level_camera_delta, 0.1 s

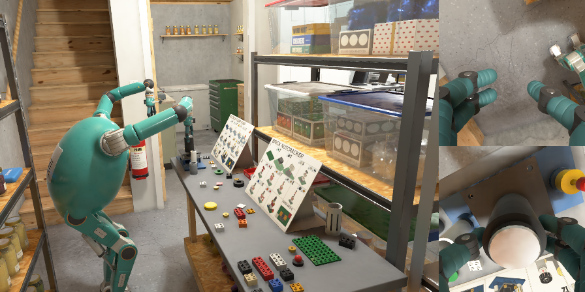R -206 526 2022, -1 100 0, 8 0 100, 49, tips 0 -32 145, 12 34 146, -12 34 146. L -476 441 2272, -1 100 0, -11 0 -99, 31, tips 0 25 145, 12 -23 147, -12 -23 147. Base. Camera 683, -1 27 96, 100 3 0

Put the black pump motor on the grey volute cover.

R500499498501499500485t500532488i500474493m500473492 L499500500500500500501t500500500i500500500m500500500 B500500500
